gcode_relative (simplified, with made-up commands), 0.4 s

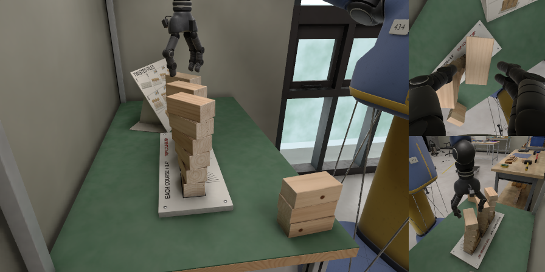R 739 -346 315, 0 0 -100, -84 -55 0, 85, tips 0 -55 177, 15 53 178, -15 53 178. Base. Camera 961 539 486, -29 -86 -43, -95 32 0

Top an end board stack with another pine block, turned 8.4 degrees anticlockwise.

G91 G1 X-23.6 Y68.4 Z21.7 A0.3 B0.3 C7.5 S85.7
